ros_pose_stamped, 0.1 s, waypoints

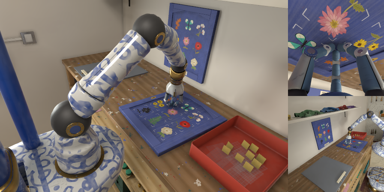R 596 108 32, 13 14 -98, -28 95 10, 7, tips 0 -11 147, 10 6 146, -10 6 147. Base. Camera -29 -462 593, 51 68 -53, 81 -59 3
pose: {position: {x: 0.5962, y: 0.1076, z: 0.0317}, orientation: {x: -0.139, y: 0.986, z: 0.060, w: 0.074}}
gripper: {position: 0.0071}
thumb: {thumb_x: 0.0000, thumb_y: -0.0114, thumb_z: 0.1468}
index: {index_x: 0.0098, index_y: 0.0062, index_z: 0.1463}
middle: {middle_x: -0.0101, middle_y: 0.0058, middle_z: 0.1467}
base: {forward: 0.0000, left: 0.0000, turn_left: 0.000}

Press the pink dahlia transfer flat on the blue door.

pose: {position: {x: 0.5955, y: 0.1076, z: 0.0287}, orientation: {x: -0.135, y: 0.986, z: 0.059, w: 0.073}}
gripper: {position: 0.0086}
thumb: {thumb_x: 0.0000, thumb_y: -0.0114, thumb_z: 0.1469}
index: {index_x: 0.0095, index_y: 0.0053, index_z: 0.1466}
middle: {middle_x: -0.0100, middle_y: 0.0054, middle_z: 0.1463}
base: {forward: 0.0002, left: 0.0000, turn_left: 0.000}
